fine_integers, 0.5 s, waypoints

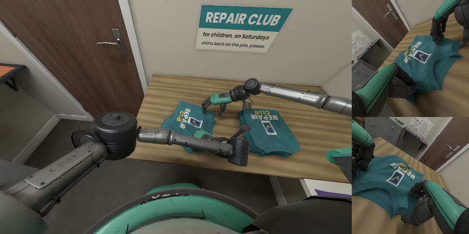R 465 -263 41, -3 11 -99, 45 89 8, 55, tips 15 11 125, 21 82 125, 4 82 125, -12 81 122, -28 83 109. L 311 -159 29, 11 -2 -99, -79 -61 -8, 0, tips 15 -39 125, 20 -54 126, 3 -54 126, -13 -47 121, -28 -49 109. Base. Head -9 49. Camera 110 -12 534, 58 -10 -81, -15 -99 1
46513,-26273,4142,-7036,-30017,-1477,5550,1509,1123,12459,2119,8190,12529,387,8155,12535,-1231,8122,12181,-2790,8346,10934,31121,-15920,2885,-27815,13812,-1655,0,1460,-3905,12546,2035,-5357,12647,319,-5373,12586,-1284,-4664,12125,-2752,-4886,10926,0,0,0,-1496,8608

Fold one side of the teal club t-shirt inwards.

46212,-26713,6202,-7161,-30169,-2577,5606,1523,1152,12463,2091,8267,12548,388,8171,12531,-1225,8216,12200,-2784,8396,10911,31861,-15471,5984,-27710,13760,-1739,0,1915,-7308,10950,1938,-3304,11733,429,-4564,12184,-1281,-4649,12119,-2723,-4899,10921,-5,-7,-2,-1498,8608
